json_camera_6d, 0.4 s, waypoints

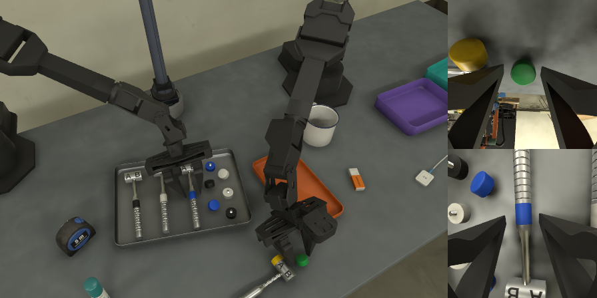R -76 97 834, 28 84 46, -96 29 5, 34. L 158 221 729, 27 90 35, 85 -39 34, 38. Camera 717, 0 -65 -76
{"right": {"position": [-0.076, 0.097, 0.834], "rotation": [0.089, 0.457, -0.885, -0.956, 0.288, 0.052], "gripper": 0.034}, "left": {"position": [0.158, 0.221, 0.729], "rotation": [-0.443, -0.205, 0.873, 0.855, -0.392, 0.341], "gripper": 0.038}}

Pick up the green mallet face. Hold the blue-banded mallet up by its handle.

{"right": {"position": [-0.073, 0.098, 0.835], "rotation": [0.088, 0.456, -0.885, -0.955, 0.293, 0.056], "gripper": 0.034}, "left": {"position": [0.159, 0.223, 0.730], "rotation": [-0.442, -0.204, 0.873, 0.855, -0.390, 0.342], "gripper": 0.038}}
